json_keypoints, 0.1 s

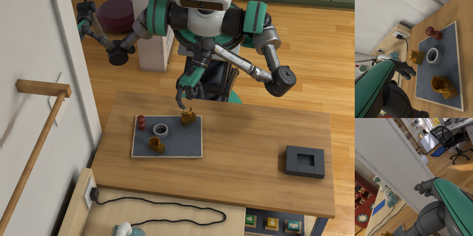R 444 -388 266, 60 76 -25, 79 -61 3, 96, tips 15 -12 123, 21 106 124, 4 106 125, -13 107 122, -28 104 102. L 512 23 133, 29 27 -92, -74 67 -4, 77, tips 15 -1 124, 24 -93 126, 6 -93 125, -10 -40 66, -21 -39 60. Base. Camera 1692 277 1434, -63 -17 -76, -23 97 -3
{"right": {"points": [372.4, -479.5, 296.0, 398.6, -352.7, 264.2, 490.2, -423.9, 267.7], "thumb": [14.9, -12.0, 123.1], "index": [21.1, 105.6, 124.2], "middle": [3.9, 106.3, 125.3], "ring": [-12.6, 106.7, 121.6], "little": [-28.1, 104.4, 102.2]}, "left": {"points": [477.4, -8.9, 243.6, 476.6, 56.1, 131.7, 548.2, -9.1, 135.2], "thumb": [15.0, -1.1, 124.3], "index": [23.6, -93.2, 125.5], "middle": [6.0, -92.7, 125.3], "ring": [-9.9, -40.1, 66.3], "little": [-21.4, -39.1, 59.9]}, "base": [0.0, 0.0, 0.000]}

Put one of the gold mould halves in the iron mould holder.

{"right": {"points": [372.4, -479.6, 295.9, 398.7, -352.8, 264.2, 490.2, -424.0, 267.7]}, "left": {"points": [476.8, -14.4, 235.8, 476.6, 55.5, 126.9, 547.5, -10.5, 127.5], "thumb": [15.1, -0.9, 124.2], "middle": [6.0, -92.8, 125.3], "ring": [-10.7, -40.1, 66.3], "little": [-21.1, -38.9, 60.3]}, "base": [0.1, -0.1, 0.000]}
